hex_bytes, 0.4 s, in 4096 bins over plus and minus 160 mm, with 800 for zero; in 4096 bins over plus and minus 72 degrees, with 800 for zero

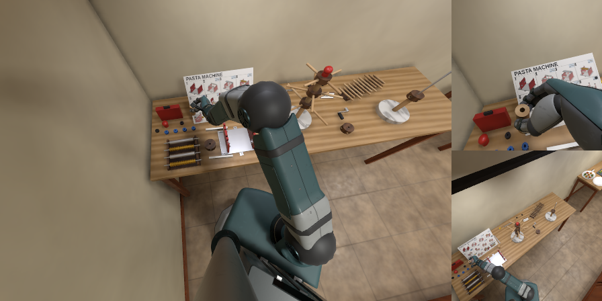R -169 639 550, -75 63 20, 29 4 96, 23, tips 15 27 124, 24 64 125, 7 65 125. Base. Camera 1737, 0 90 43, 100 0 0

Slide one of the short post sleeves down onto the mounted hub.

65EAA63FC7517EE882EA7800800800800800800800800800800800800
